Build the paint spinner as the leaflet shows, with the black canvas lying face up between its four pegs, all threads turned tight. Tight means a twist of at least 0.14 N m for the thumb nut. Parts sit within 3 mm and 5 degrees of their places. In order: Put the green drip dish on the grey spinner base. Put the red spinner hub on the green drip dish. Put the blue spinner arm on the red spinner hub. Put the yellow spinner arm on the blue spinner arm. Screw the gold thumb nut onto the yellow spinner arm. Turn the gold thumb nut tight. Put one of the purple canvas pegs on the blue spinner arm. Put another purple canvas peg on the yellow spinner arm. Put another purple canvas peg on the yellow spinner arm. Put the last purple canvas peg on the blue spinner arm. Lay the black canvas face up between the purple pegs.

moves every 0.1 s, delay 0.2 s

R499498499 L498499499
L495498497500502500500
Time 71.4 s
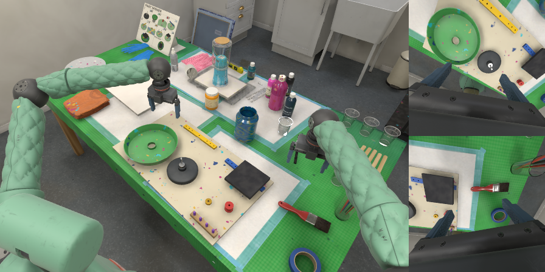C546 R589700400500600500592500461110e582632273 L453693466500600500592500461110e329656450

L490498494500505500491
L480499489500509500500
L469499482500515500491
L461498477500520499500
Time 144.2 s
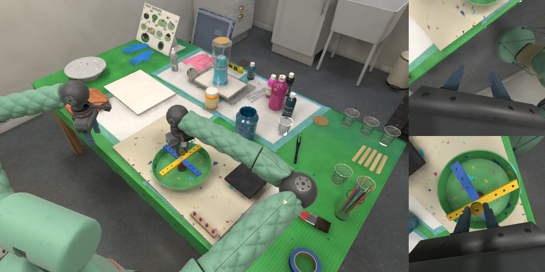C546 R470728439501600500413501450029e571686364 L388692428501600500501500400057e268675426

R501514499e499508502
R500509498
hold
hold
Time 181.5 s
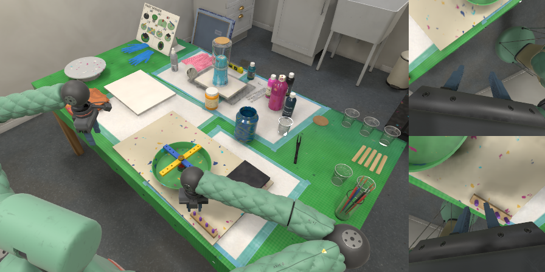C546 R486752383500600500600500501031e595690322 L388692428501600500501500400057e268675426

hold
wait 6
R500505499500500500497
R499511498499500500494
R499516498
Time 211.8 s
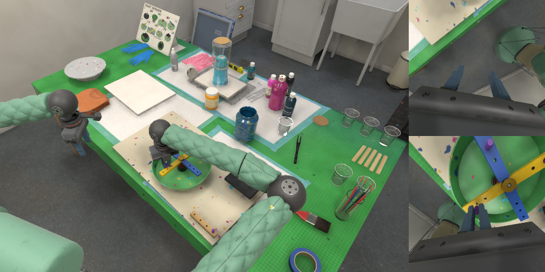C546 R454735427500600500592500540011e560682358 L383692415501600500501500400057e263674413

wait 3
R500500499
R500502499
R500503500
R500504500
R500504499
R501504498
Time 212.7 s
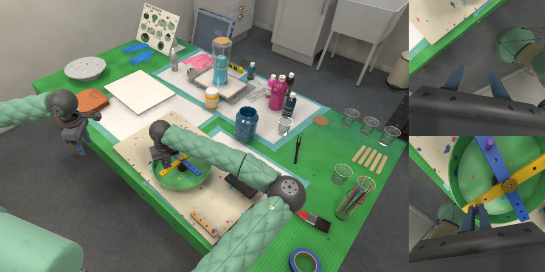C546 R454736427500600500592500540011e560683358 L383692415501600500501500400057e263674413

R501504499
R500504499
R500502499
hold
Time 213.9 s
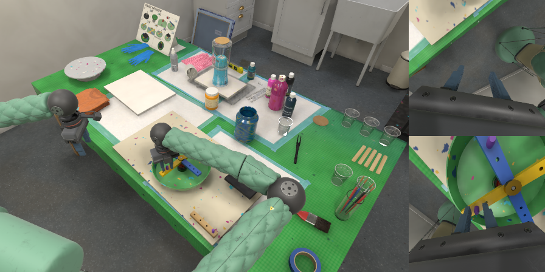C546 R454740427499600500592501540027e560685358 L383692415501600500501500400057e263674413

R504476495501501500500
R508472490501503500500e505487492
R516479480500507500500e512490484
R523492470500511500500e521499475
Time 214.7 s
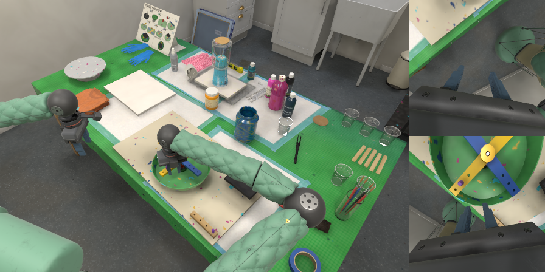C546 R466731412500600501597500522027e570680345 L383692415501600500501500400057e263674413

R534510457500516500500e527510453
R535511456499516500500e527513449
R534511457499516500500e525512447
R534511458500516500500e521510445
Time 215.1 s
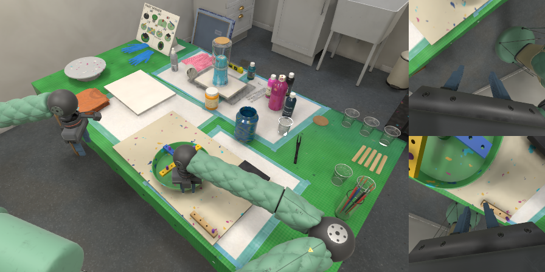C546 R481736393500600501600500498030e583683323 L383692415501600500501500400057e262674413

R533510459500515500500
R533511459499514500500
R528511465499512500500
R522513472500510500503
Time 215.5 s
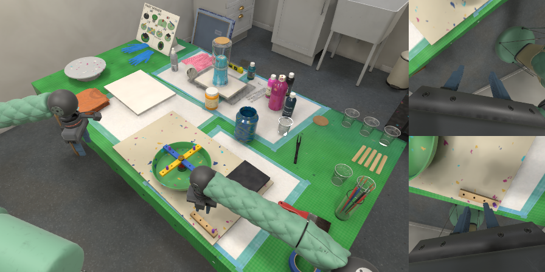C546 R498742372499600501596501472030e594689291 L383692415501600500501500400057e262674413

R513516482500507500500
R507519491
R502515497
R500508499
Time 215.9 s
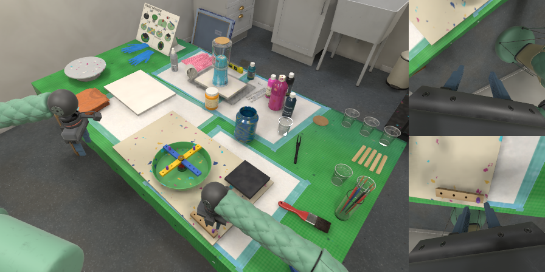C546 R504750364499600501592501462033e597694278 L383692415501600500501500400057e262674413

R499503499
hold
hold
hold
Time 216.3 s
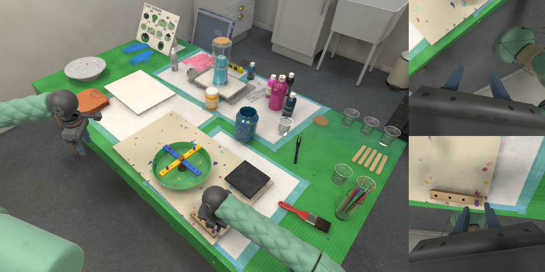C546 R505752364499600500592501462033e597695278 L383692415500600500501500400057e263674413

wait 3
R499499500e499498505
Re499498505
hold
hold
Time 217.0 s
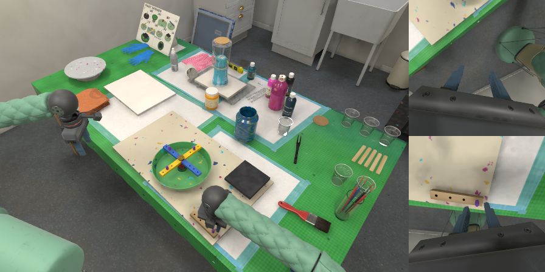C546 R504752364500600500592501462033e597695278 L383692415500600500501500400057e262674413

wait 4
R500504499500501500496
R500510499500501500492
R500514499
R500515499
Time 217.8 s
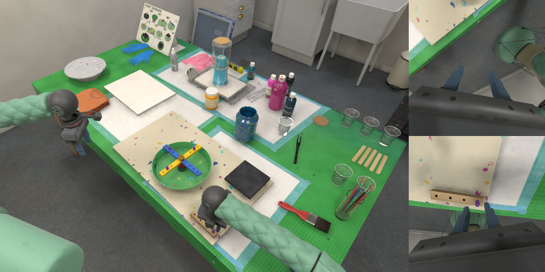C546 R504754364499600500592501461030e597696278 L383692415501600500501500400057e262674413

R500512498
R500508498
hold
hold
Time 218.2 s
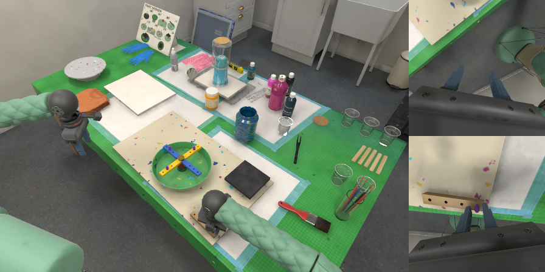C546 R504760364499600500592501461025e597698278 L383692415500600500501500400057e262674413

R500499500500500500475
hold
hold
hold
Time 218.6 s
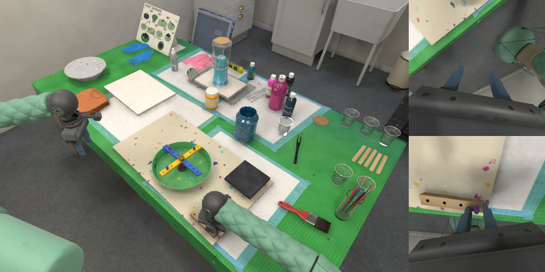C546 R505761364499600500592501461025e597698278 L383692415500600500501500400057e262674413

hold
hold
R499493499500500499500
R499487499
R499481500e500490503
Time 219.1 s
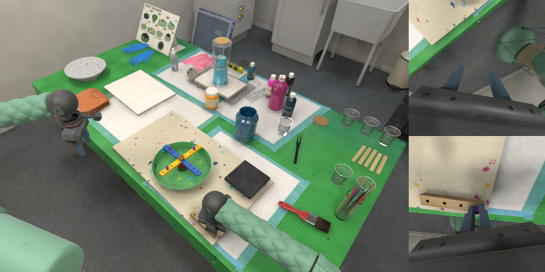C546 R505760364500600500592500461011e597698279 L383692415500600500501500400057e262674413

R499477502
R496479511
R492483521
R488484533
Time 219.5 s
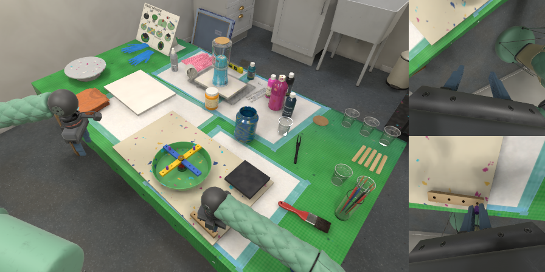C546 R504752365500600500592500461011e596694281 L383692415500600500501500400057e262674413

R485483542
R484484546
R483483547e484488552
R483482547e481486551
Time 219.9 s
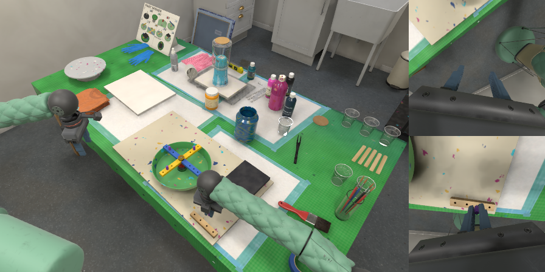C546 R500746378500600499592500461011e594691295 L383692415500600500501500400057e263674413

R483482547
R484484545
R484484545
R486485542
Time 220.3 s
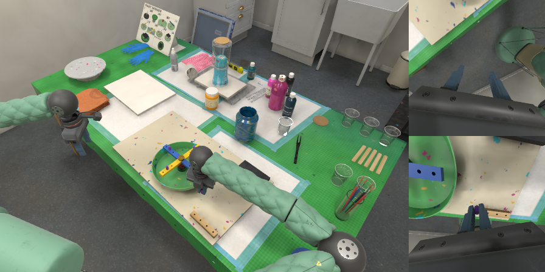C546 R492739400500600499592499461011e586685316 L383692415500600500501500400057e263674413

R488486536
R490488529e482493528
R491492524
R494500517
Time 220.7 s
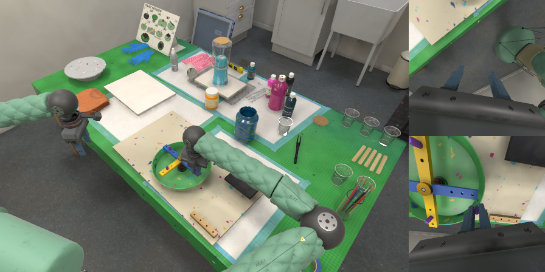C546 R486733418500600499592499461011e578682333 L383692415501600500501500400057e262674413

R497507509
R499509504
R500507500
hold
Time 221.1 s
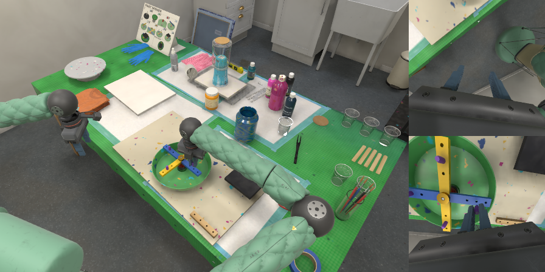C546 R483734427500600500592500461011e574682340 L383692415501600500501500400057e263674413

hold
hold
hold
R501499499
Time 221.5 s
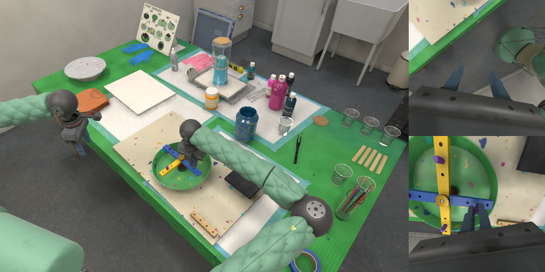C546 R483735427500600500592500461011e574682340 L382692415501600500501500400057e262674413

R502499498
hold
hold
hold
hold
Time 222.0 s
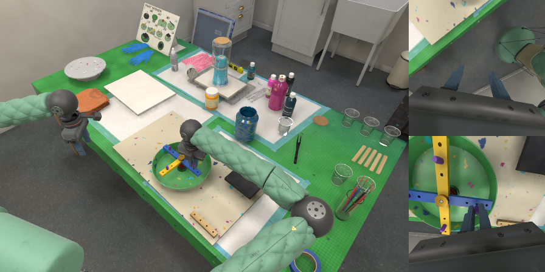C546 R483735427500600500592500461011e574682339 L383692415501600500501500400057e262674413

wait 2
R501500499
R501501499
R501503499
R500504499
R500504499
R500504499
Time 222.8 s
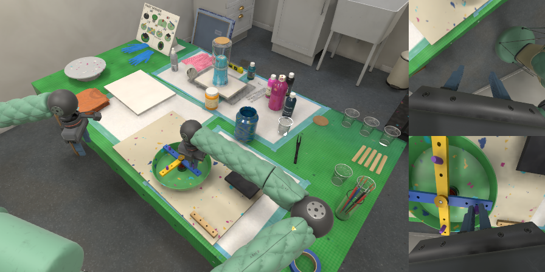C546 R484736427500600500592500461011e574683339 L383692415501600500501500400057e262674413

R501504499
R501503499
R500502498
hold
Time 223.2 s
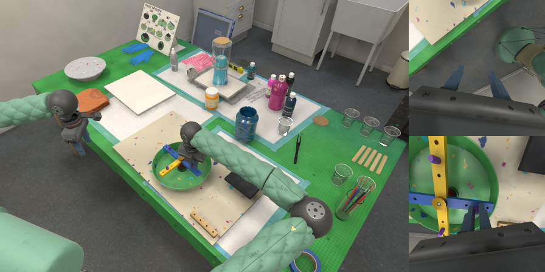C546 R484739427500600500592500461011e574684339 L383692415501600500501500400057e262674413

hold
hold
R501499499500500500516
hold
hold
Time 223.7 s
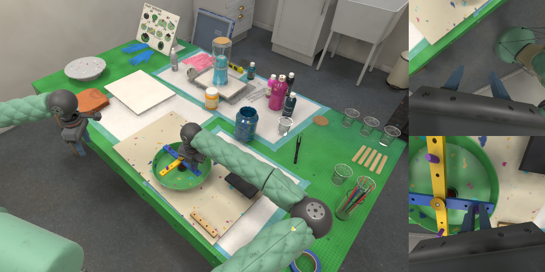C546 R483740427500600500592500461011e574685339 L383692415501600500501500400057e262674413

R500498499
R500496499 L504500499500500500497
R500492499 L510502499500500500497
R501486499 L520506500
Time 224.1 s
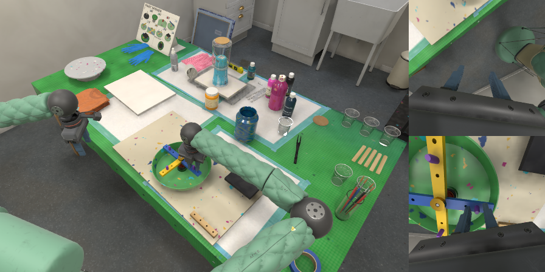C546 R484740427500600500592500461027e574685340 L383692415501600500501500400057e262674413

R502478499 L532510501
R506473499500502501500e499488498 L543514503500500500495
R511474498500505501500e501489495 L549515503
R519481498501507500500 L551517502501500500497
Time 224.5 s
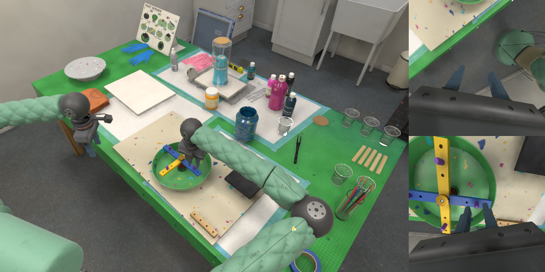C546 R485731427500600500592500460027e574680338 L396698417500600500501500400049e275672422

R528490499501510500500 L552517502e549496527
R536498499500513500497 L552517503500500499496e551496524
R541505498500515500500 L553517503
R544508498500516500500 L553518503500500500497
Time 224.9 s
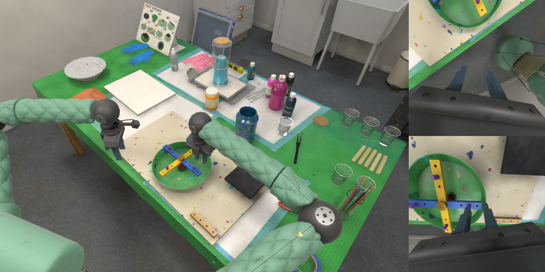C546 R494726427500600500586501449027e577679334 L416705418500600500501500400042e290670430

R545509499500517500500 L553518503
R544508499500517500500e510507482 L552518503501500499497e553504516
R543508498500516499500e509505482 L552518504
R543508498500516499500e508507484 L550517503500500499496
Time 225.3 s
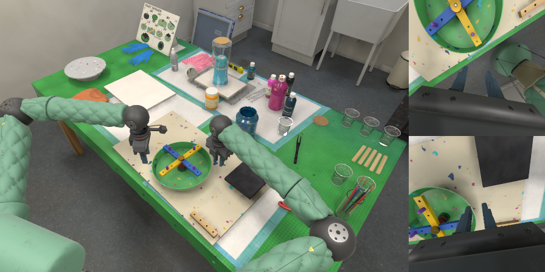C546 R516731427499600500568500427024e584682321 L443714420500600500501500400036e319670441

R542508499500516500500 L550517503
R543509500500517500497 L552518504501500500497
R542509500500516499500 L551518505
R543508499500516499500e505507489 L551518505500500499497e553511503
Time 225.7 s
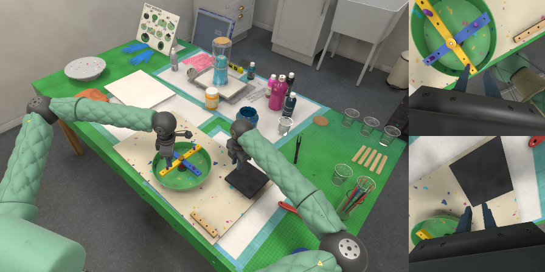C546 R533735426499600500551500414024e587684313 L463722421500600500501500400029e336671444

R542507499501516500500e504505490 L550517504
R541506500501516500500 L550517503501500499496
R541508499500516499500 L550517504
R539508499500515499497 L550517505500500499497
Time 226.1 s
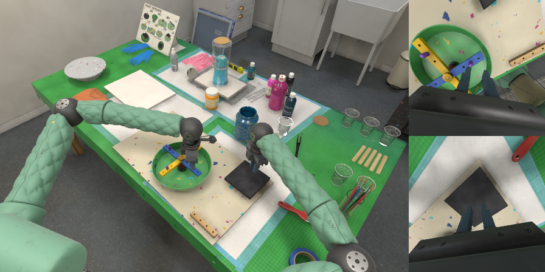C546 R552739426499600500528500404021e590687306 L486730423499600499501499400022e359674445

R535507499500514500500 L549517505e550515493
R527508499500511500500 L542517504e544513492
R519511499500508499500 L532518503e536515493
R511514500500505499500 L521520502
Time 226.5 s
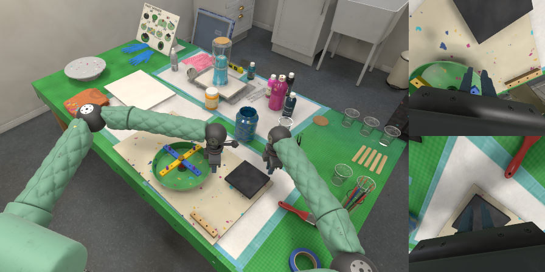C546 R569743426499600500507500400018e592689301 L508739425500600499500499400019e381680443

R504514500 L510520501
R501510500 L503516501
R499506500 L500510500
R499502499 L499504499
